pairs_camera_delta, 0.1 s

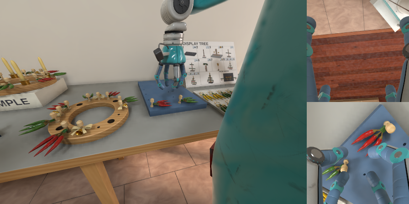R 59 -59 368, 1 88 47, -23 -46 86, 39, tips 0 -27 123, 27 0 123, 0 26 123, -27 0 123. L -390 19 -251, 0 88 48, 60 -38 70, 126, tips 0 73 123, 73 0 123, 0 -73 123, -73 0 123. Base. Head -53 29. Camera 236, 0 -88 -48

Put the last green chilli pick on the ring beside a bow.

R: position x=+24 y=-2 z=+14 rotation rx=+0.0 ry=+18.0 rz=+9.8 grip=+1 thumb thumb_x=+0 thumb_y=+0 thumb_z=+0 index index_x=+0 index_y=+0 index_z=+0 middle middle_x=+0 middle_y=+0 middle_z=+0 ring ring_x=+0 ring_y=+0 ring_z=+0 | L: position x=+0 y=+0 z=+0 rotation rx=+0.0 ry=+0.0 rz=+0.0 | base forward=+0 left=+0 turn_left=+0.0
